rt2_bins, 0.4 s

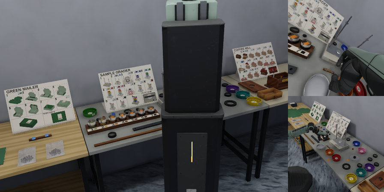R 476 28 121, 7 3 -100, 97 22 7, 18, tips 22 30 129, 23 82 131, 8 52 89, -14 48 80. Base. Camera -1177 72 957, 90 11 -42, 9 -99 -6

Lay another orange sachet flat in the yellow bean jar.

0 132 70 121 128 130 67 215 128 128 128 128 128 128 128 128 128 128 128 128 128 128 128
